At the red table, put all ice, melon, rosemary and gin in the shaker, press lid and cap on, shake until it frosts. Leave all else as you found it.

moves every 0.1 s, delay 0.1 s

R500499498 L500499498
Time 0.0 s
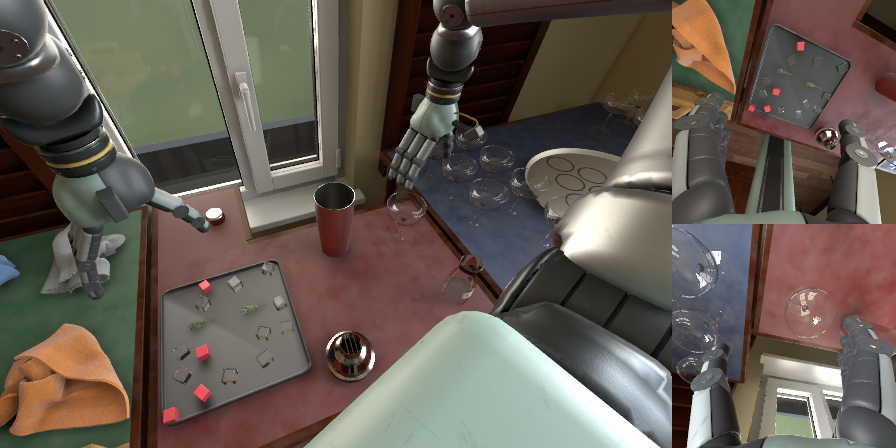C547 R549602385500600499421500439126t500425645i523574647m500574647r477574647e590508327 L437584318500600500579500561126t500576645i523426647m500426647r477426647e407497249 E461547

R500497498 L500497498
R500492498e498493502 L500492499e501494502
R500485499e498486502 L500486499e501487502
R500479499e498481502 L500480498e501481502
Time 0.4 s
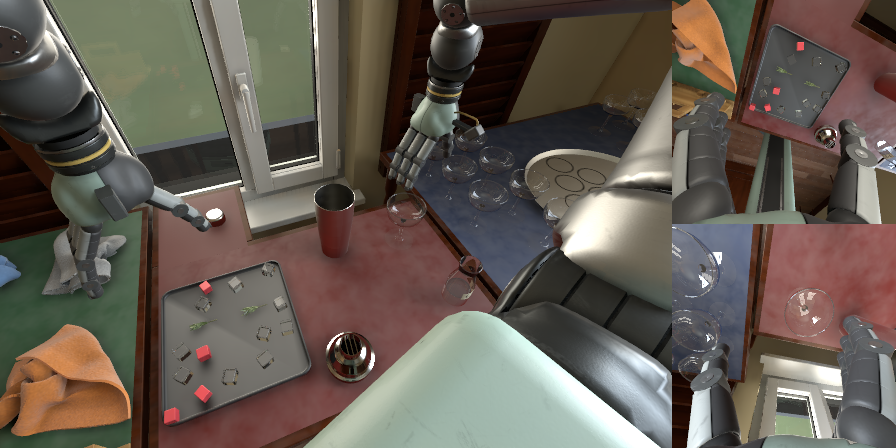C547 R549602385500600499421500439126t500425645i523574647m500574647r477574647e590507327 L437584318500600500579500561126t500576645i523426647m500426647r477426647e407497248 E461547

R500474498e498478501 L500475498e502479501
R500473498e497477500 L500473498e502478501
R500476499e497478501 L500477498e502480501
R500479499e498480502 L500480499e502481502
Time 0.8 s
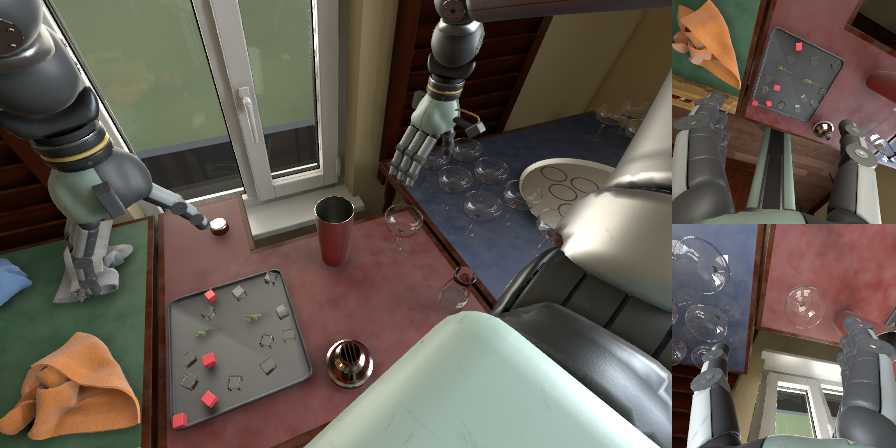C547 R549600385500600499421500439126t500425645i523574647m500574647r477574647e590507326 L437582318500600500579500561126t500576645i523426647m500426647r477426647e408496248 E461547

R500479499e498480502 L500480499e501481502
R500479498e498480502 L500480499e501480502
R500478498e498479502 L500479498e501480501
R500479498e498480502 L500479498e501480502
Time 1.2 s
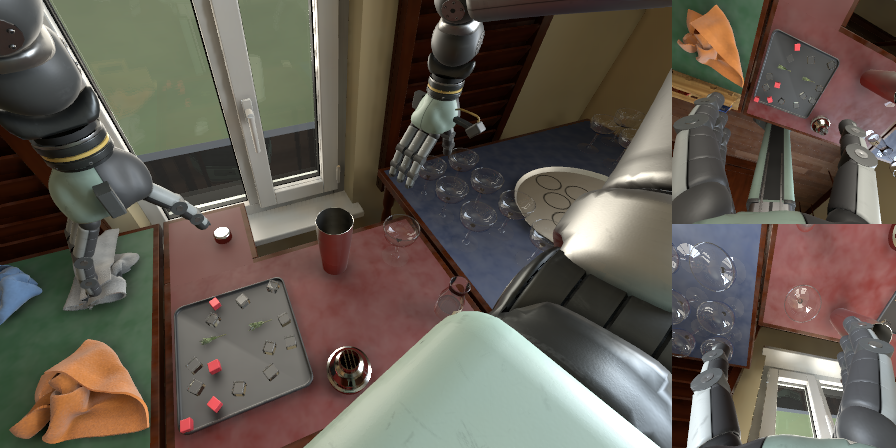C547 R549600385500600499421500439126t500425645i523574647m500574647r477574647e590507326 L437583318500600500579500561126t500576645i523426647m500426647r477426647e408496248 E461547

R500479498e498480502 L499479498e501481502
R500479498e498480502 L499480498e501481502
R500478499e498479502 L500479499e501480502
R500481499e498481503 L500481498e500481503
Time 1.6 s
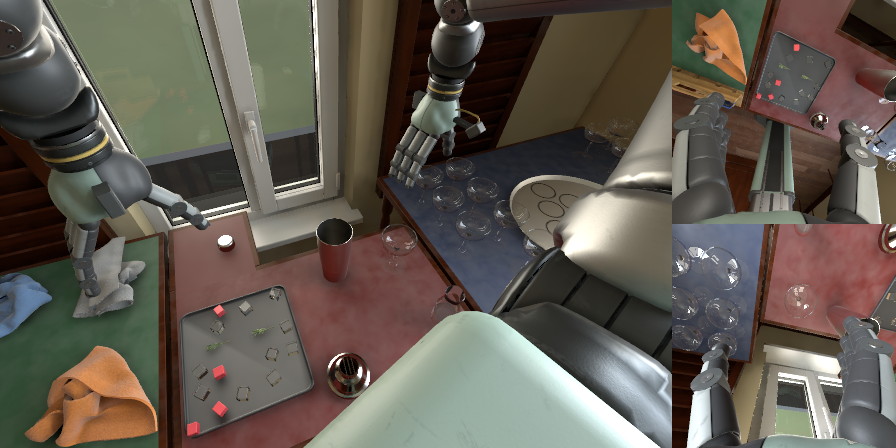C547 R549601385500600499421500439126t500425645i523574647m500574647r477574647e590507326 L437583318500600500579500561126t500576645i523426647m500426647r477426647e408496248 E461547

R500486498e499484504 L500486498e499485503
hold
hold
hold
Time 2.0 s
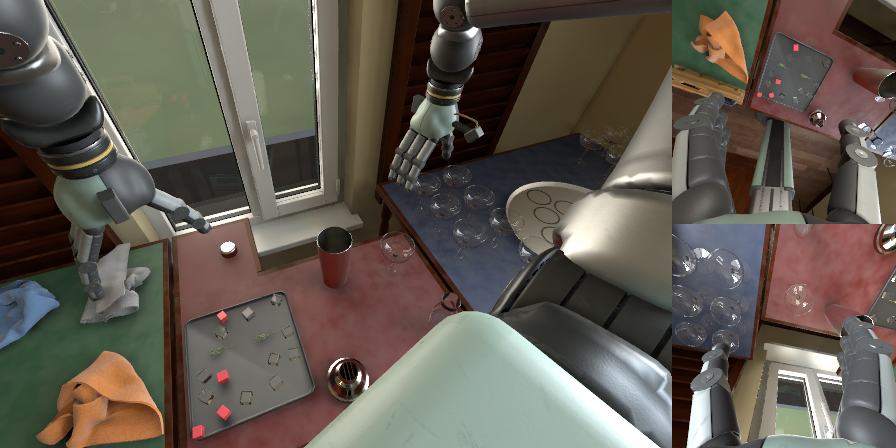C547 R549603385500600499421500439126t500425645i523574647m500574647r477574647e591508327 L437585318500600500579500561126t500576645i523426647m500426647r477426647e407497249 E461547

hold
hold
R500498498
B500500496
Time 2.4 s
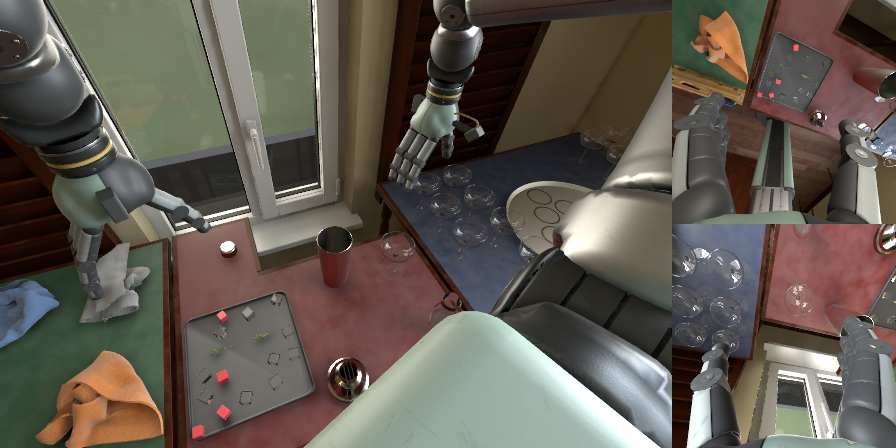C547 R549602385500600499421500439126t500425645i523574647m500574647r477574647e591508327 L437584318500600500579500561126t500576645i523426647m500426647r477426647e407497248 E461547

B499499487
B499497477
B498496468
B498495459
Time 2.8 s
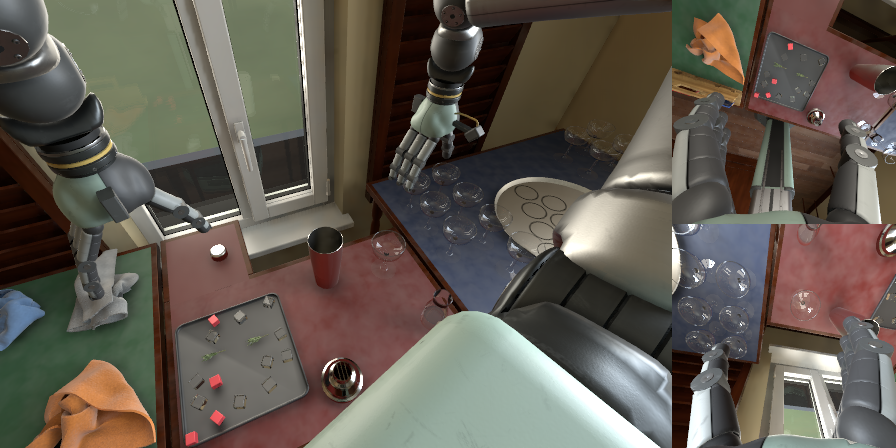C547 R550602385501600499421500439126t500425645i523574647m500574647r477574647e591508327 L437584318500600500579500561126t500576645i523426647m500426647r477426647e408497249 E461547

B497495452
R499498498 B497494444
B496493437
B496493430
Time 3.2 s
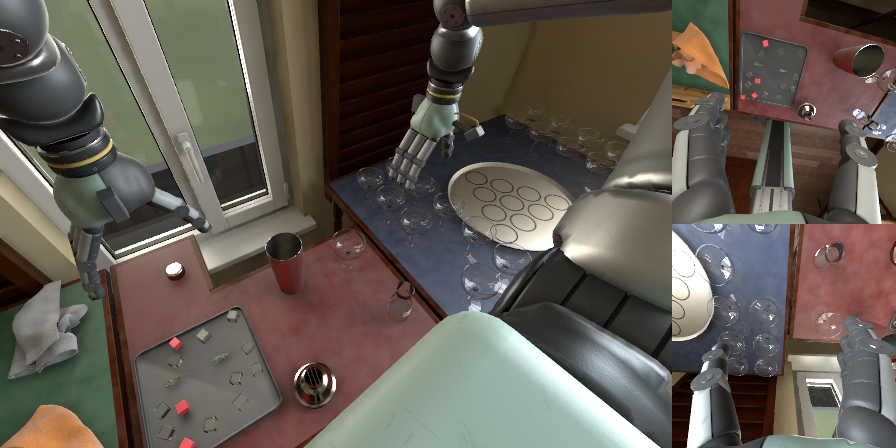C547 R549602385500600499421500439126t500425645i523574647m500574647r477574647e588508328 L437584318500600500579500561126t500576645i523426647m500426647r477426647e406497246 E461547

B496492425
B496492423
B495491419
B495491420
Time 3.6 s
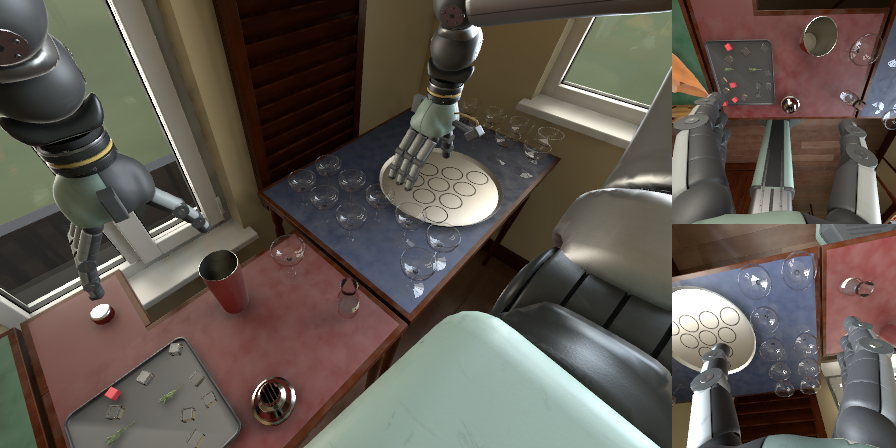C547 R549602385500600499421500439126t500425645i523574647m500574647r477574647e591508326 L437584318500600500579500561126t500576645i523426647m500426647r477426647e407497248 E461547

B495491418
B495492421
B495492424
B496492427
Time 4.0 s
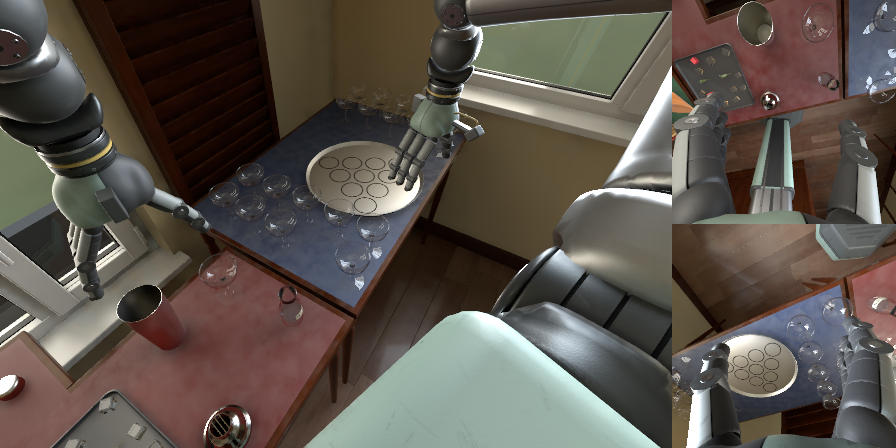C547 R549602385500600499421500439126t500425645i523574647m500574647r477574647e590508326 L437584318500600500579500561126t500576645i523426647m500426647r477426647e407497248 E461547

B496493432
B496494439
B497494445
B498495453
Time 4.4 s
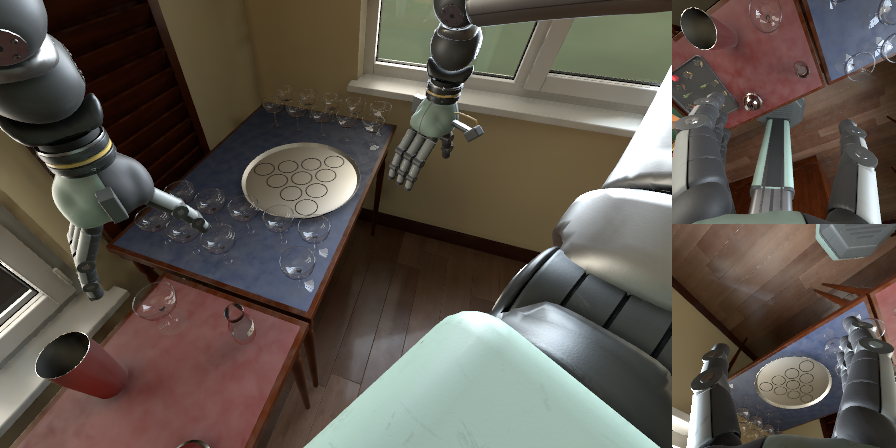C547 R549602385500600499421500439126t500425645i523574647m500574647r477574647e588508328 L437584318500600500579500561126t500576645i523426647m500426647r477426647e406497246 E461547

B498496461
B498496470
B499497480
B500499490
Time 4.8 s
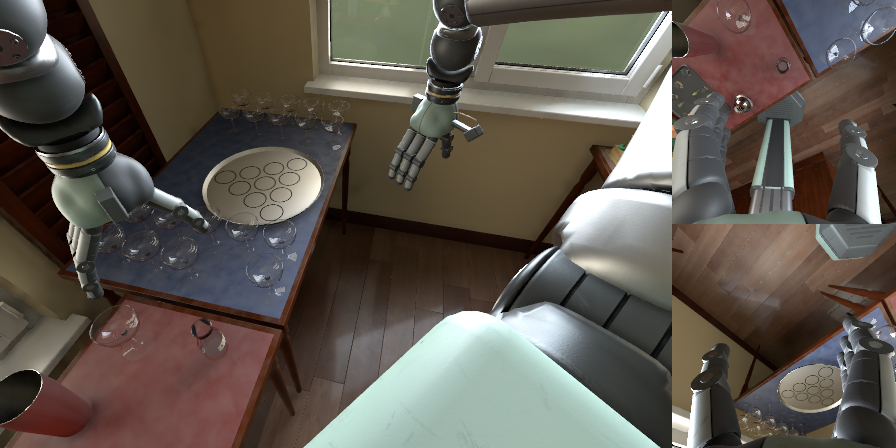C547 R549602385500600499421500439126t500425645i523574647m500574647r477574647e590508327 L437584318500600500579500561126t500576645i523426647m500426647r477426647e407497248 E461547

hold
hold
E502500
E516501
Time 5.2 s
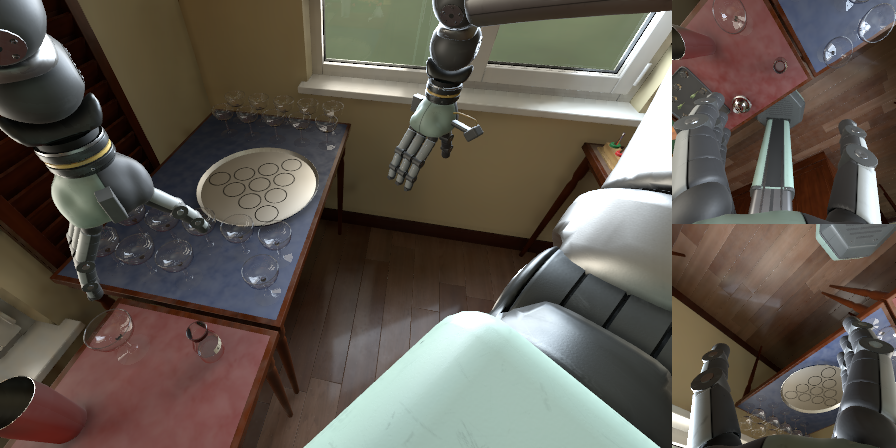C547 R549602385500600499421500439126t500425645i523574647m500574647r477574647e591507327 L437584318500600500579500561126t500576645i523426647m500426647r477426647e407497248 E461547

E540503
E570505
E600507
E627508
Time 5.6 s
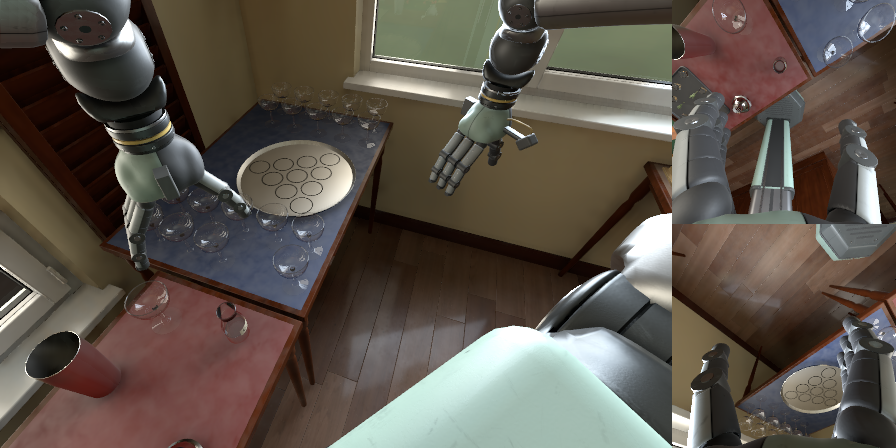C548 R577602373500600499411500455126t500425645i523574647m500574647r477574647e607507308 L454584328500600500589500545126t500576645i523426647m500426647r477426647e412497266 E472548

E647510
E659511
E663511
E657510
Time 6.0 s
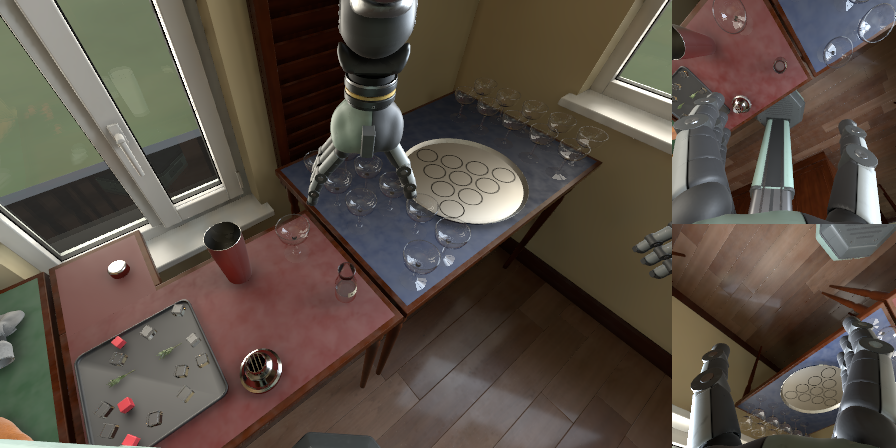C551 R652601288500600499403500524126t500425645i523574647m500574647r477574647e632506219 L530583334500600500597500476126t500576645i523426647m500426647r477426647e457496315 E513551

E643509
E620508
E592506
E560504
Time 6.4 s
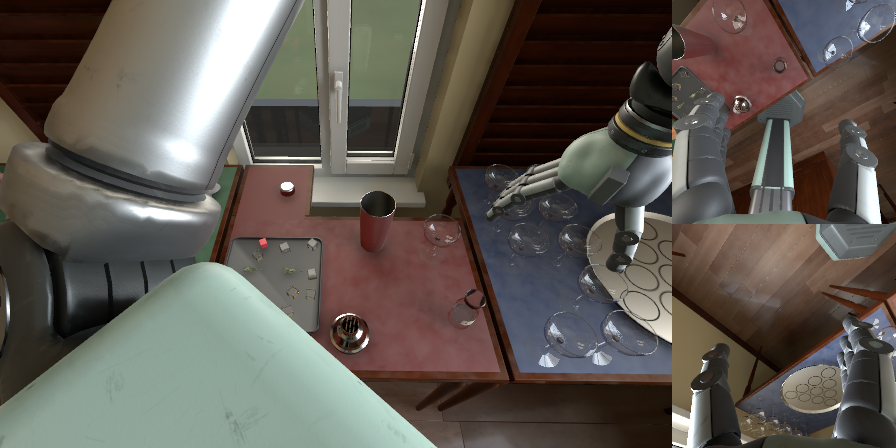C553 R659600198499600500431500573126t500425645i523574647m500574647r477574647e605506150 L581582302500600500569500428126t500576645i523426647m500426647r477426647e509495325 E546553

hold
hold
hold
hold
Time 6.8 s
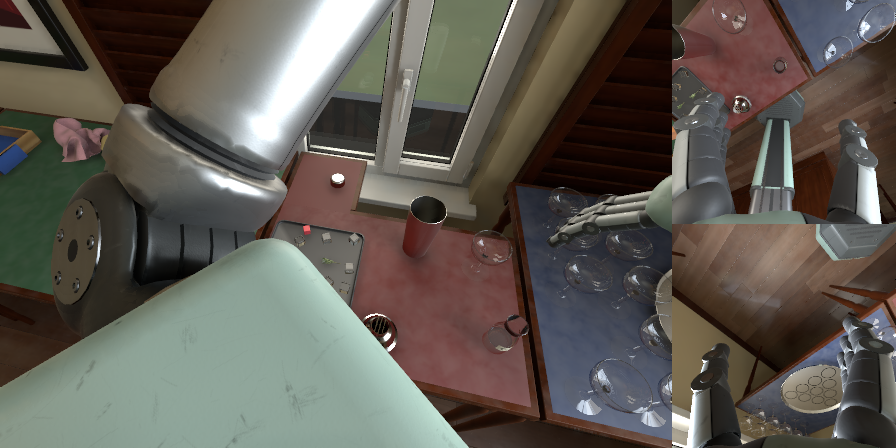C553 R654600181499600500439500580126t500425645i523574647m500574647r477574647e595506140 L588582293500600500561500421126t500576645i523426647m500426647r477426647e519495324 E552553

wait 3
Li500498499r500498499
Li500490495r500490495
Li500483491r500483491
Li500478487r500478487
Li500484490r500484490
Li500489492r500489492
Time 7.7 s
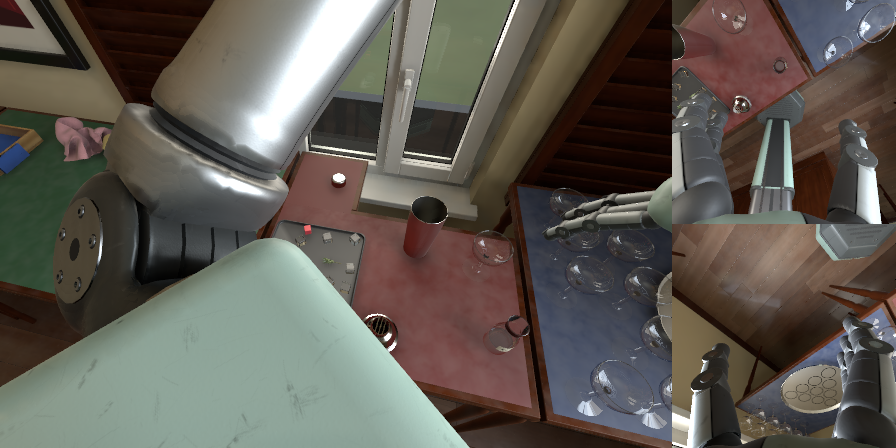C553 R654600180499600500440500580126t500425645i523574647m500574647r477574647e595506140 L588582293500600500561500420126t500576645i523408637m500426647r477408637e519495324 E552553

Li500493494r500493494
Li500494496r500494496
Li500496497r500496497
L493504502500498500500t500496500m500504500
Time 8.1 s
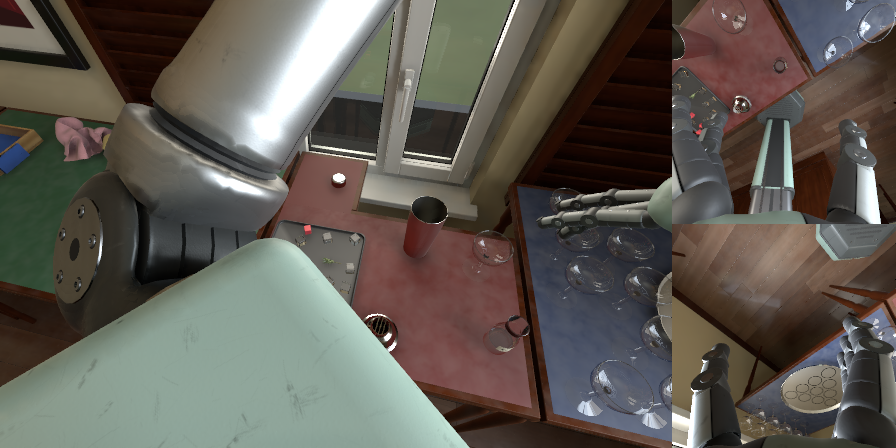C553 R654600180499600500440500580126t500425645i523574647m500574647r477574647e595506140 L588582293500600500561500420126t500576645i523398630m500426647r477398630e519495324 E552553

L485511504500496500500t500493500m500507500
L478517507501494500500t500490500m500510500
L474520508501493501500t500489500m500511500
L471522509500492501500t500490500m500511500
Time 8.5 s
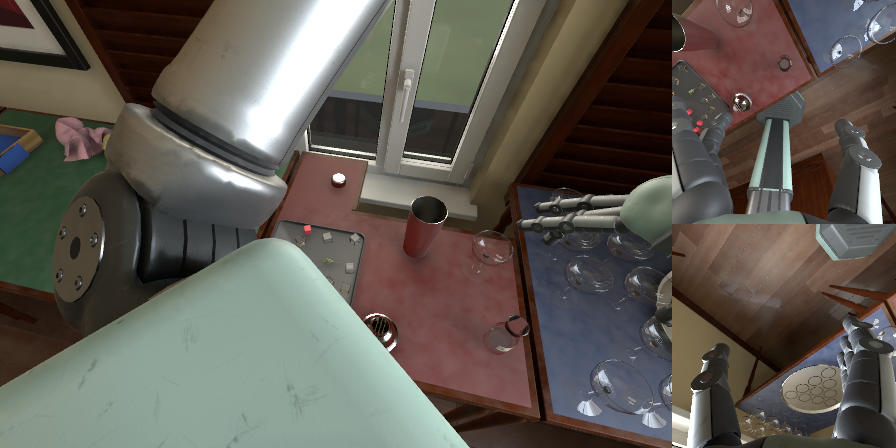C553 R654600181499600500440500580126t500425645i523574647m500574647r477574647e595506140 L582588295500600501566501425116t500568645i523397629m500435647r477397629e516498330 E552553

L467526510501490501500t500492500m500511500
L466527511501490501500t500494500m500511500
L466527511501490501500t500494500m500511500
L467527511500490501500t500494499m500511500
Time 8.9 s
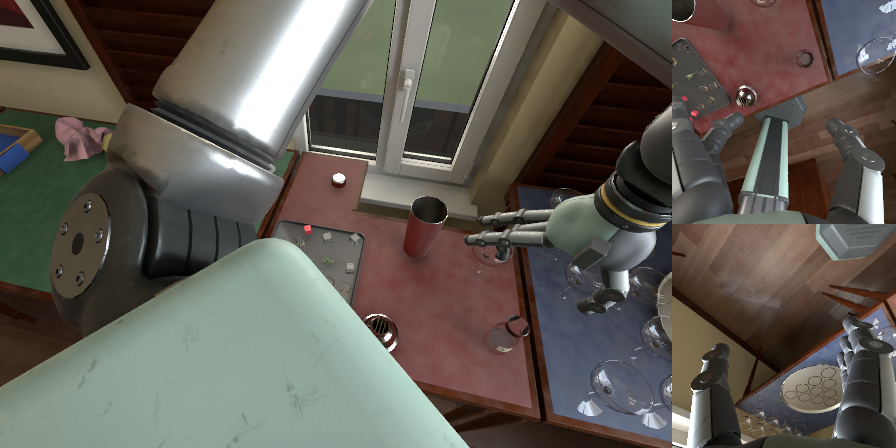C553 R654600180499600500440500580126t500425645i523574647m500574647r477574647e595506139 L568599300498600502576503435093t500559646i523397629m500448647r477397629e510504341 E552553

L466527511500490501500t500493499m500511500
L466527511501490501500t500492499m500511500
L466527510501490501500t500491500m500512500e488513515
L467527510501490501500t500491500m500512500
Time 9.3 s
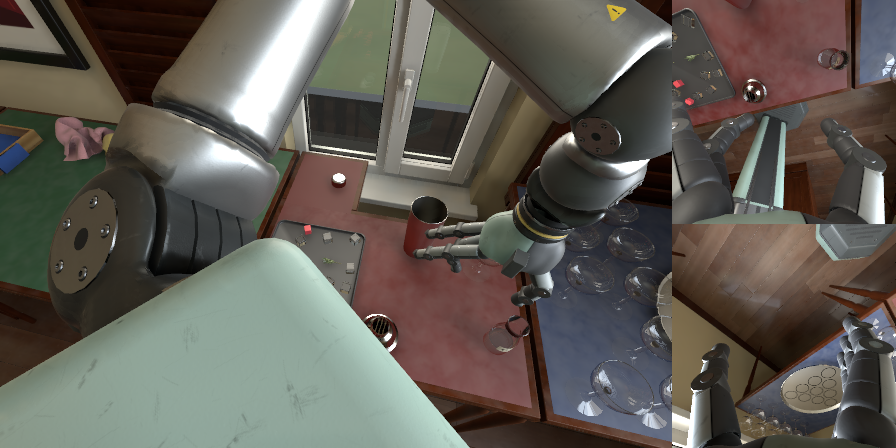C553 R654600180499600500440500580126t500425645i523574647m500574647r477574647e595506139 L554612305497600502585504447074t500551645i523397629m500460647r477397629e504511349 E552553

L467527510501491501500t500491500m500511500
L466527511500490502500t500491500m500505500
L466527511500490501500t500491500m500504500
L467527511501490501500t500490500
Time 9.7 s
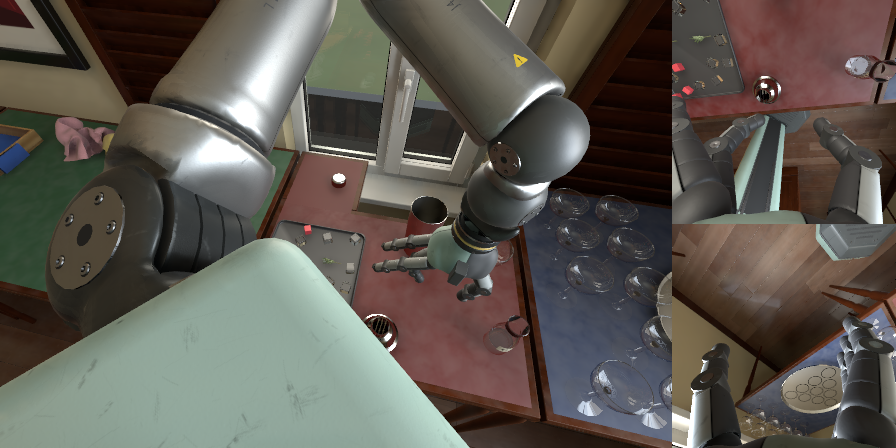C553 R654600180499600500440500580126t500425645i523574647m500574647r477574647e596506139 L541624310494600502592506461054t500542645i523397629m500471647r477397629e497519356 E552553

L467527510501490501500t500489500
L466527510500490501500t500498500m500506499e482518512
L466527511500490501500t500490498i500504503m500518495r500504503e478522513
L466527511500490501500t500498500i500499500m500500499r500499500e474532514
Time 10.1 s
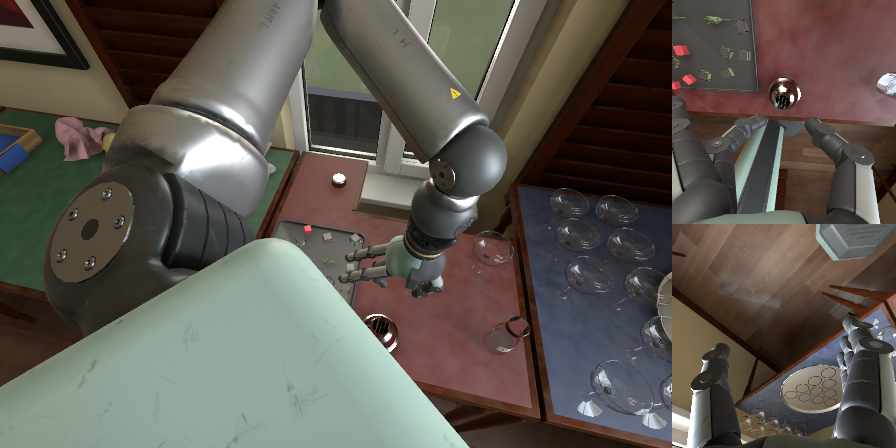C553 R654600180499600500440500580126t500425645i523574647m500574647r477574647e596506139 L527636315493600502597507475042t500534645i523398629m500475647r477397629e489528362 E552553

L466528511500490502500m500497501e473533513
L466528511500490501500t500498500i500498498m500490502r500498498e470529510
L467527511501490501500t500498500e465533509
L467526511501491501500
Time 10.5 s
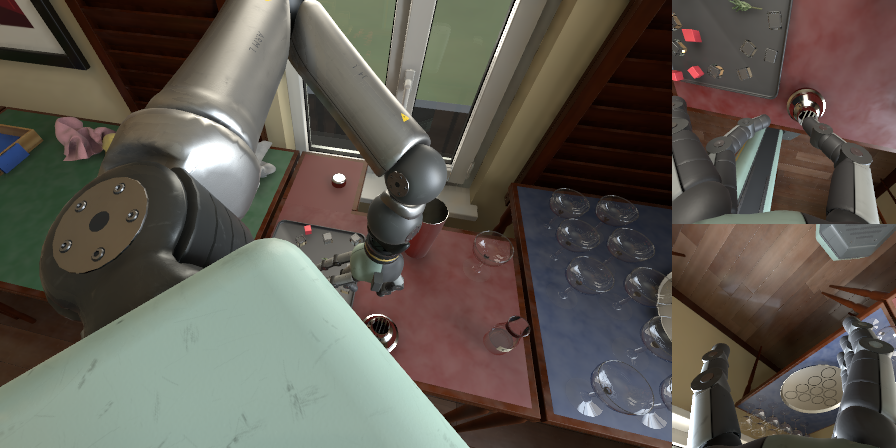C553 R655600180499600500440500580126t500425645i523574647m500574647r477574647e596506139 L515647319491600500599509488038t500531645i523398629m500475646r477398629e479538366 E552553

L467527511500490501500e460528503
Re502500502 L469525510500491501500e461526500
L474521508500492501500e468521497
L479517507501494501500e473518497
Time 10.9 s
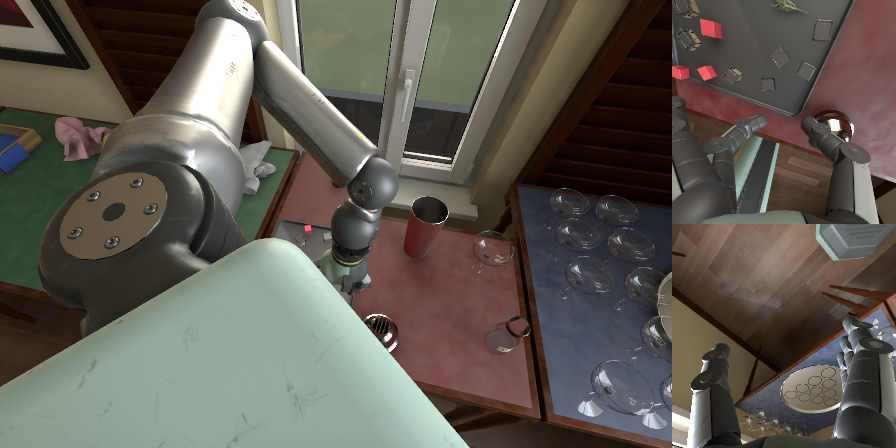C553 R655600180499600500440500580126t500425645i523574647m500574647r477574647e596506139 L500660325489599499599511504039t500529645i523398629m500473646r477398629e459553368 E552553

L482515506501495500500
L485512505500495500500
L487509503500496500500
L491506502e490506497
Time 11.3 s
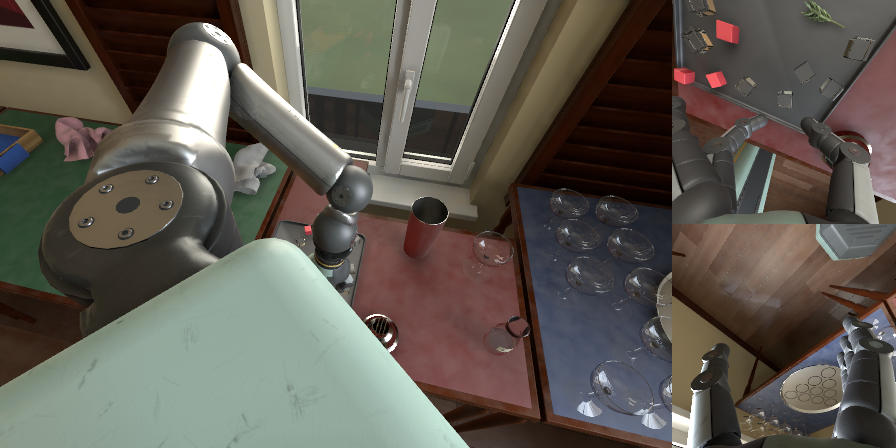C553 R655600180499600500440500580126t500425645i523574647m500574647r477574647e596506139 L493666327488599498599512512039t500529645i523398629m500473646r477398629e450557366 E552553

L496502501500499500500
hold
hold
hold
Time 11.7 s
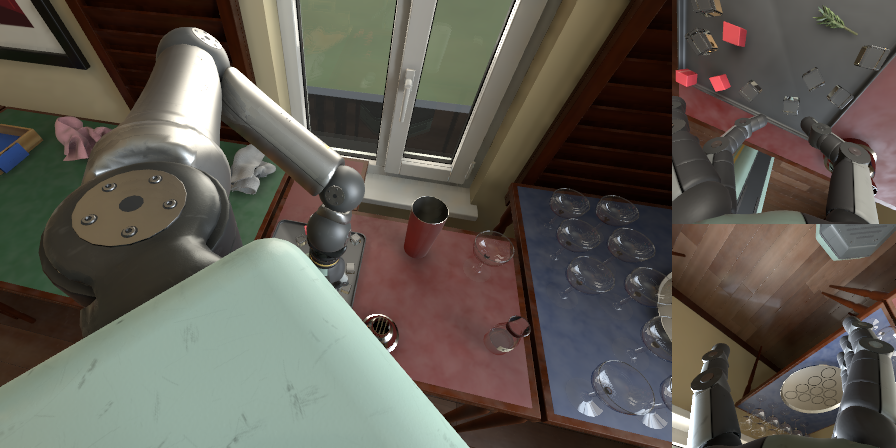C553 R655600180499600500440500580126t500425645i523574647m500574647r477574647e596506139 L491667328488599498598512513039t500529645i523398629m500473646r477398629e448558366 E552553

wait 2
L500499499
hold
L499500499
hold
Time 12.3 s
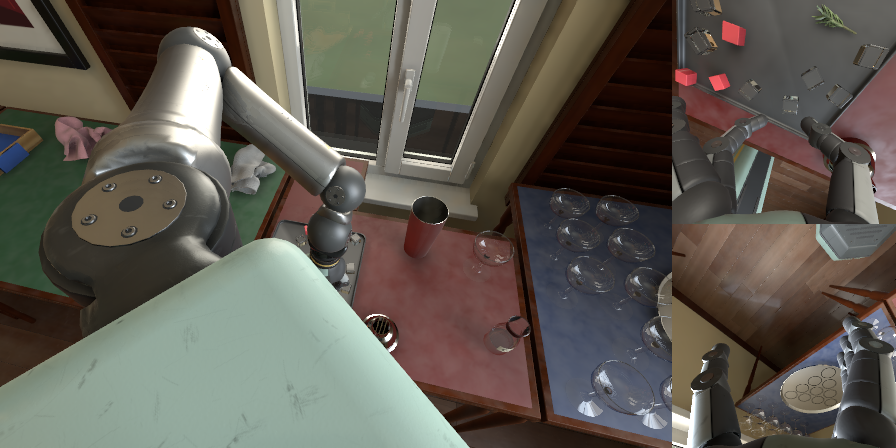C553 R655600180499600500440500580126t500425645i523574647m500574647r477574647e596506139 L491667328488599498598512513039t500529645i523398629m500473646r477398629e449558366 E552553

hold
L500514501502486493500t500498500m500502500e481509493
L501528502504474488500t500495500m500505500e467515489
L498528503503481491500
L498520502501493496500t500495500m500505500
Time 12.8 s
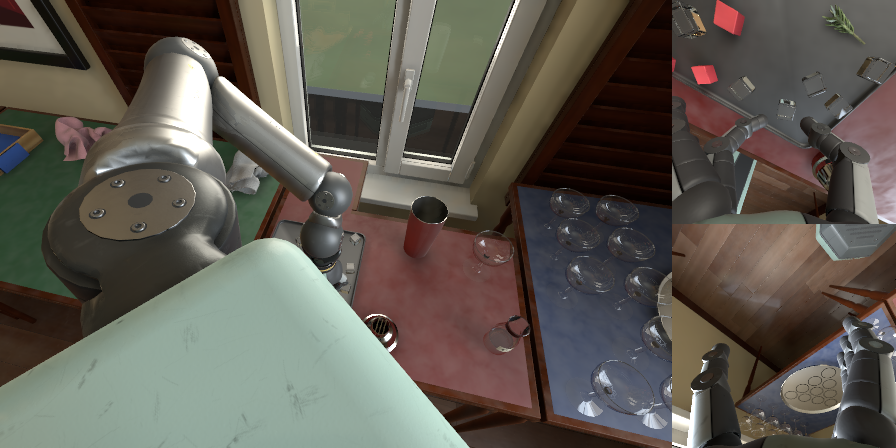C553 R655600180499600500440500580126t500425645i523574647m500574647r477574647e596506139 L492675328498600500594502535034t500527645i523398629m500475646r477398629e440562363 E552553

L499511500t500495500m500505500
L500503500t500495500
Lt500496500m500504500
Lt500496500m500505500
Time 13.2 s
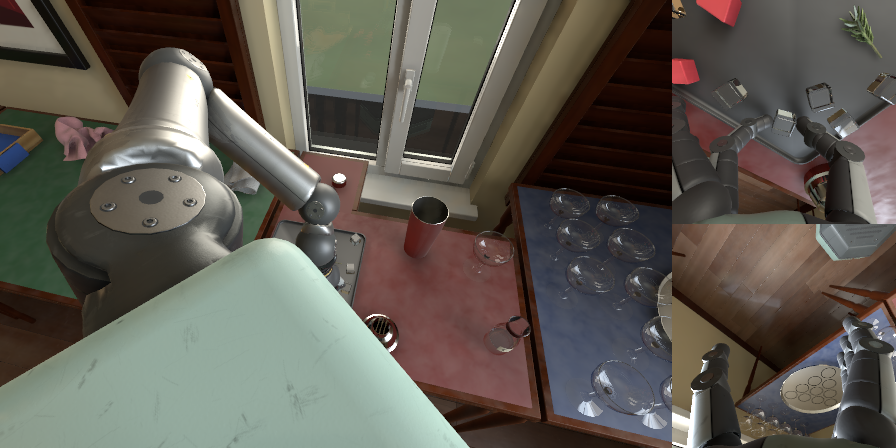C553 R655600180499600500440500580126t500425645i523574647m500574647r477574647e596506139 L492679329500600500593500538024t500522645i523398629m500480646r477398629e440563363 E552553

Lt500498500m500501500
L500497500t500497499i500500501m500504498r500500501
L502487501t500494498i500502502m500509497r500502502
L506475503t500492497i500506505m500513495r500506505
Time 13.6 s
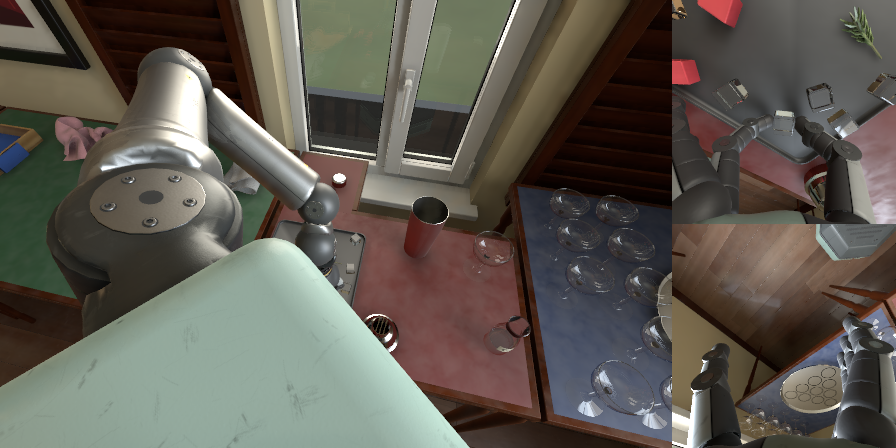C553 R655600180499600500440500580126t500425645i523574647m500574647r477574647e596506139 L493678329500600500593500538021t500520645i523397629m500481646r477397629e440562363 E552553

L515462508i500506505r500506505
L523453513t500492497i500506505m500512496r500506505
L528451517i500506505r500506505e517480506
L531454519i500507505r500507505e523478507
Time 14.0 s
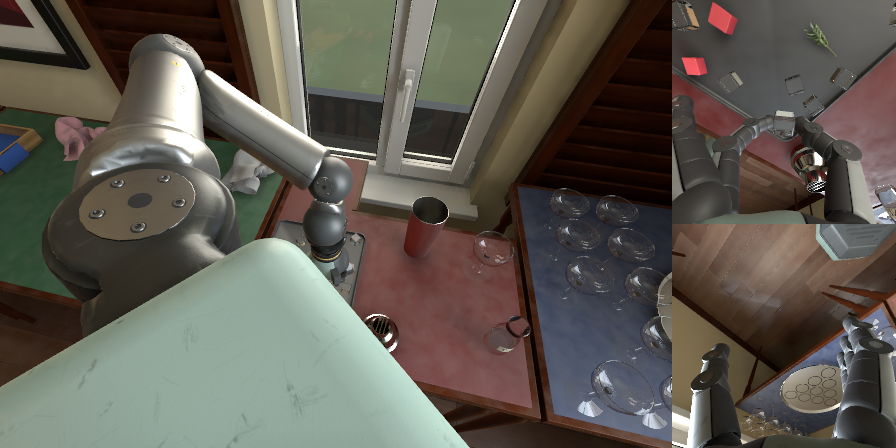C553 R655600180499600500440500580126t500425645i523574647m500574647r477574647e596506139 L500661333501600500593499538019t500519644i523404634m500482646r477404634e442555364 E552553

L535456520i500507505r500507505e525480509
L536459521i500507504r500507504e527479506
L540463523i500507504r500507504e535472505
L543468525i500507504r500507504e538469504
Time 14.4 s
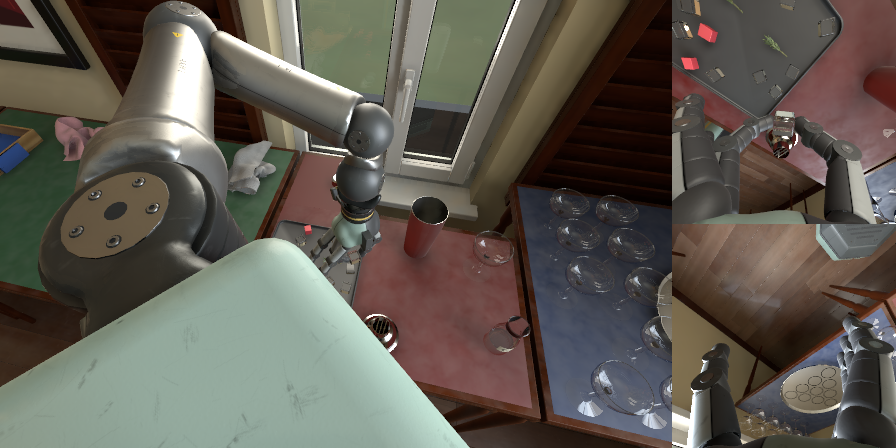C553 R655600180499600500440500580126t500425645i523574647m500574647r477574647e596506139 L515642341500600500593500538019t500519644i523412640m500482646r477412640e453546367 E552553

L546475527i500507504r500507504e543471501
L548483528i500507503r500507503e543479500
L550491530e547487498
L549498530
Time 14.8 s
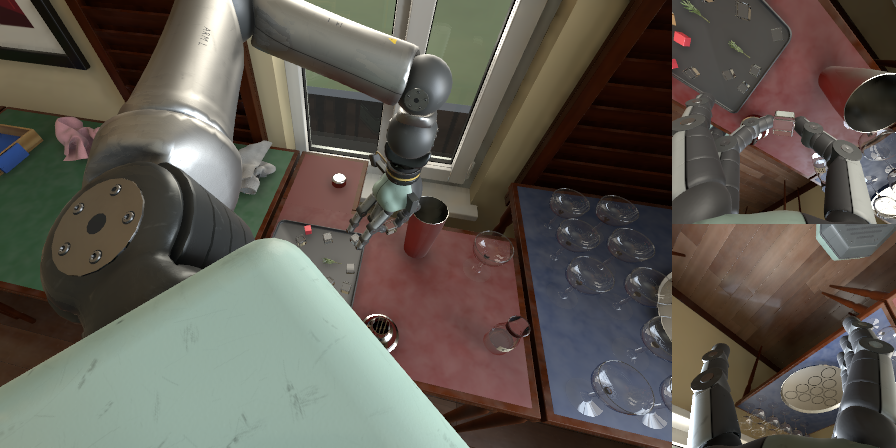C553 R655600180499600500440500580126t500425645i523574647m500574647r477574647e596506139 L536632353500600500593500538019t500519644i523420644m500482646r477420644e471536367 E552553

L543503526
L535505520
L522507513
L513509508
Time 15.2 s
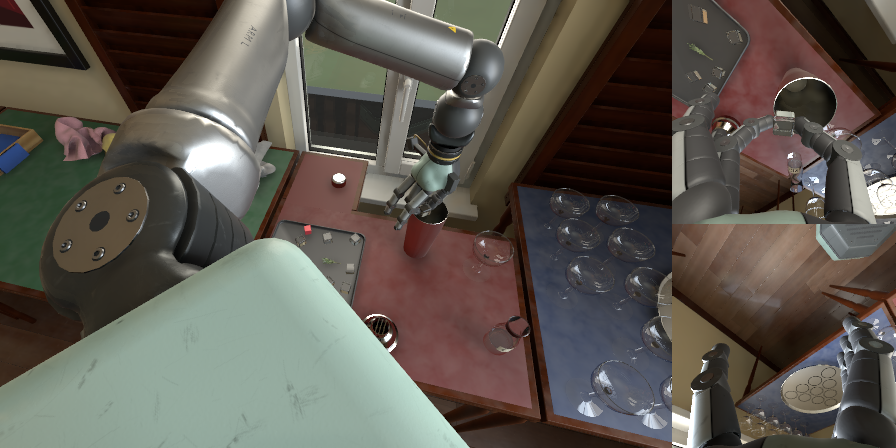C553 R654600180499600500440500580126t500425645i523574647m500574647r477574647e595506139 L554634363500600500593500538019t500519644i523422644m500482646r477422644e485536365 E552553

L504506504501500500500
hold
hold
L499499500
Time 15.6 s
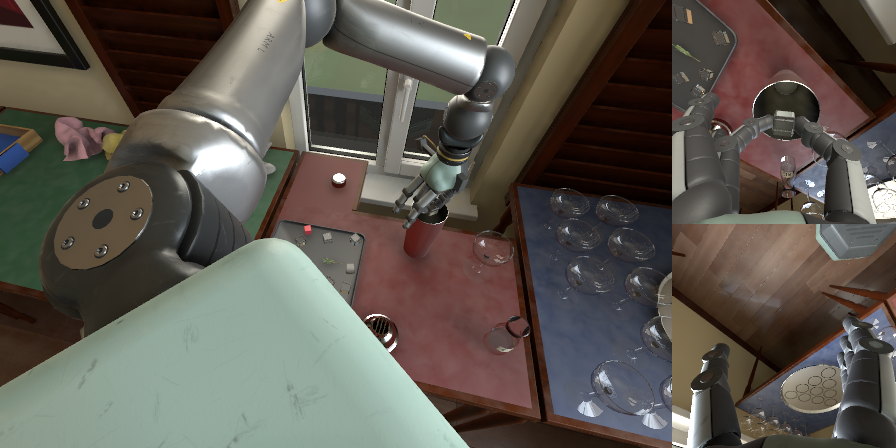C553 R654600180499600500440500580126t500425645i523574647m500574647r477574647e595506139 L556636364499600500593500538019t500519644i523422644m500482646r477422644e488537364 E552553

Lt500494498i500501501m500509497r500501501
L499498500t500498499i500501500m500503499r500501500
Lt500501500i500500499m500499500r500500499
L498496500i500500499r500500499
L498496500t500501500i500499500m500499500r500499500
L499495500t500501500
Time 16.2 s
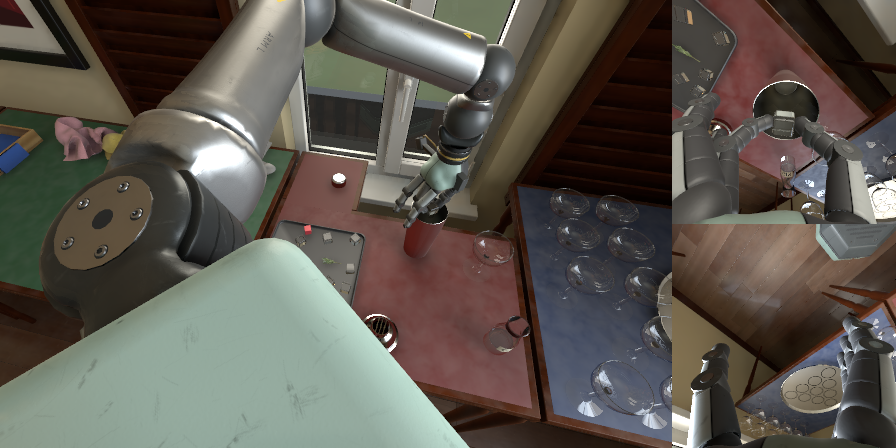C553 R654600180499600500440500580126t500425645i523574647m500574647r477574647e596506139 L556635365500600500593500538023t500521644i523422644m500480646r477422644e487537364 E552553

L499495499t500504500i500498500m500497500r500498500
L499493499t500507500i500491496m500493500r500491496
L497493499i500484491r500484491
L485495494500497500500t500505500i500484490r500484490
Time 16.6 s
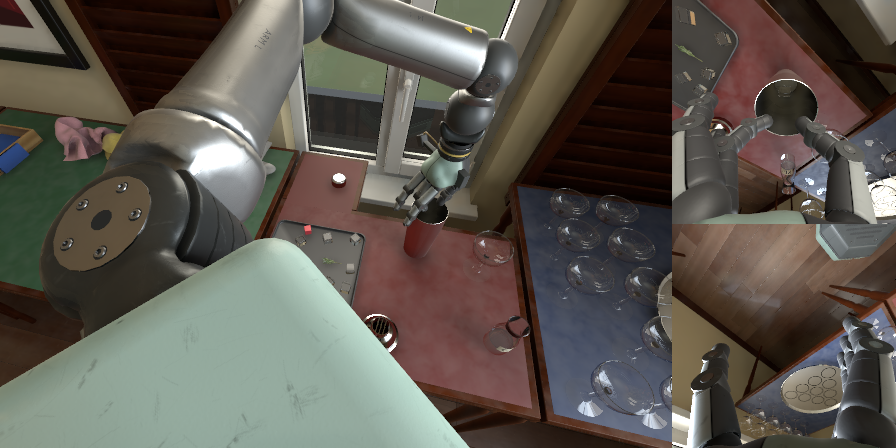C553 R654600180499600500440500580126t500425645i523574647m500574647r477574647e596506139 L556633364500600500593500538030t500525645i523417643m500477646r477417643e486536364 E552553

L471499488500494500500i500487491r500487491
L457503482500492499500i500490492r500490492
L449506478500491499500i500493494e455505505
L447509477499490500500i500495496r500495496e457506502
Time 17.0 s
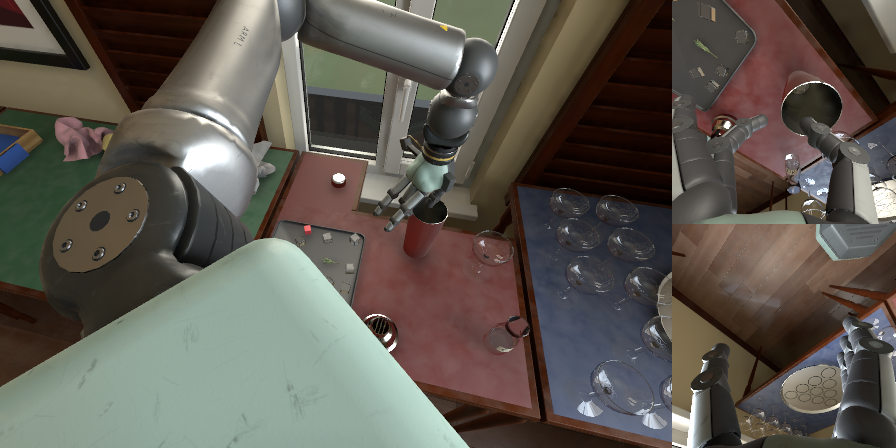C553 R654600180499600500440500580126t500425645i523574647m500574647r477574647e595506139 L545633360500600501590500545037t500528645i523402633m500474646r477402633e475537366 E552553

L447513476499490500500
L448517477500490500500
L449520477500490501500
L452523478499490501500
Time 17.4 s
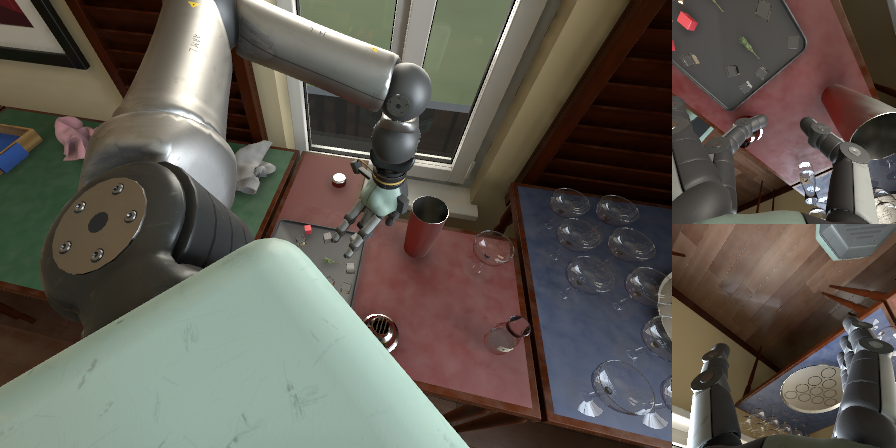C553 R655600180499600500440500580126t500425645i523574647m500574647r477574647e596506139 L520639349501600501581499559037t500528645i523397629m500473646r477397629e451543366 E552553

L451527478499489500500
L453529479500490500500
L454530479500490500500
L454530478500490500500
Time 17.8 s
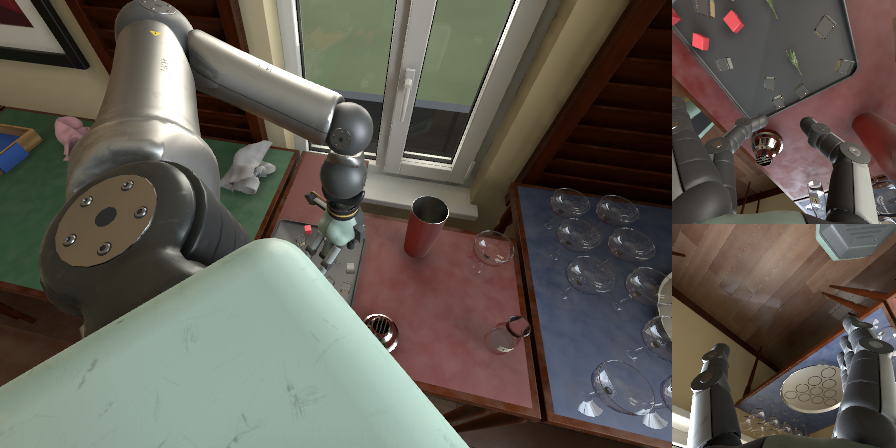C553 R655600180499600500440500580126t500425645i523574647m500574647r477574647e596506139 L500652340500600500571500571037t500528645i523397629m500473646r477397629e434551361 E552553

L455529480500490500500
L461525483500491500500
L468520486500493500500
L477514490500495500500
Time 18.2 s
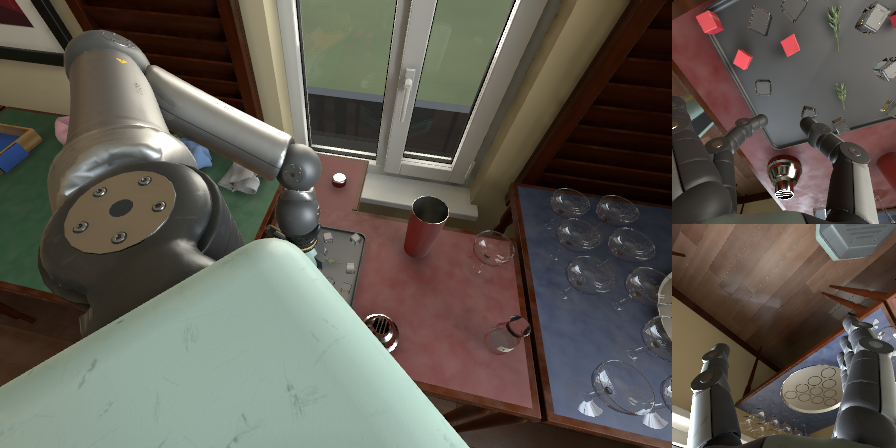C553 R655600180499600500440500580126t500425645i523574647m500574647r477574647e596506140 L482664333500600500560500580037t500528645i523397629m500473646r477397629e420555354 E552553

L484510493500496500500
L491505496
hold
hold
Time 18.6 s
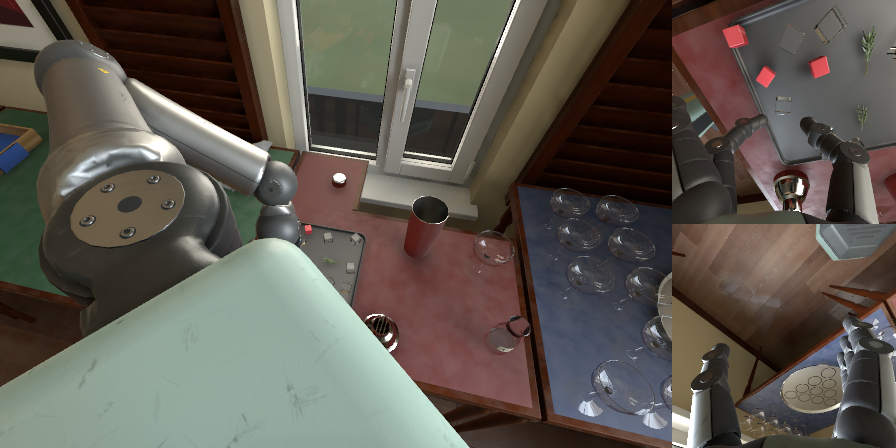C553 R655600180499600500440500580126t500425645i523574647m500574647r477574647e596506140 L476668330500600500556500583037t500528645i523397629m500473646r477397629e416556351 E552553

hold
L499513500t500497500m500503500
L498526501500501500500t500496500m500505500
L498526501
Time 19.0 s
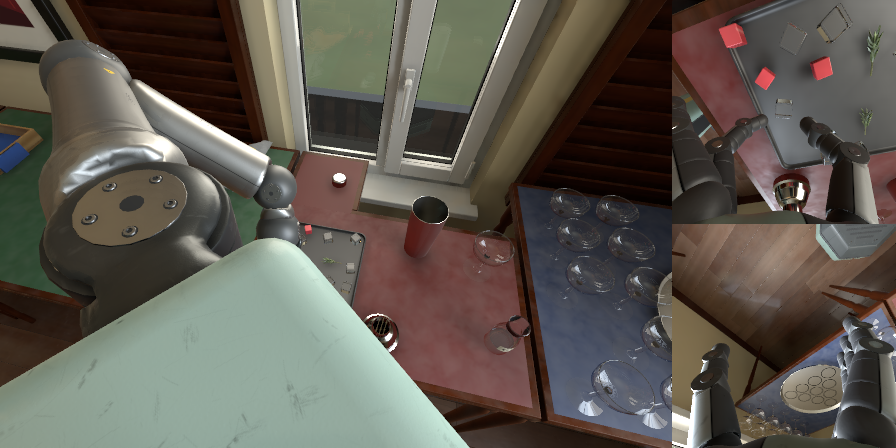C553 R655600180499600500440500580126t500425645i523574647m500574647r477574647e596506140 L476672331500600500556500583035t500527645i523397629m500474646r477397629e417556352 E552553

L499519500t500496500m500504500
L499511499t500496500m500504500e504504502
Lt500496500m500504500
Lt500496500m500504500
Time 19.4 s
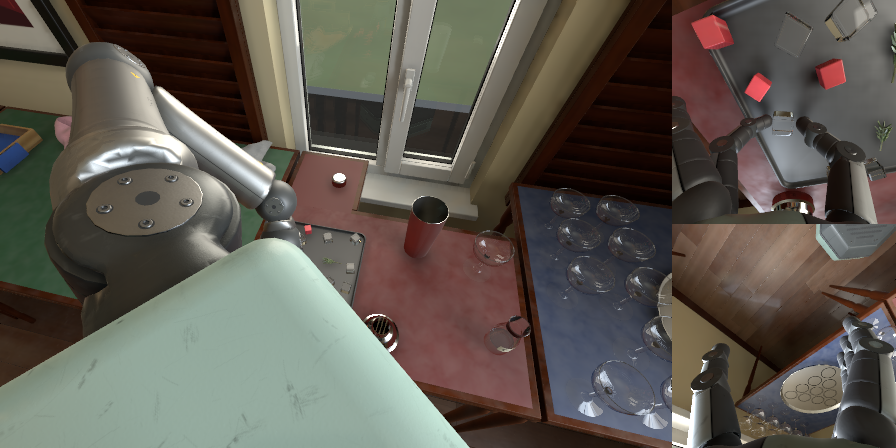C553 R655600180499600500440500580126t500425645i523574647m500574647r477574647e596506139 L475679330500600500557500582025t500522644i523397629m500480646r477397629e422558355 E552553

Lt500496500m500504500
L500499500t500496500m500505500
L501497500t500499500m500504499
L505486502t500496499i500504504m500509497r500504504
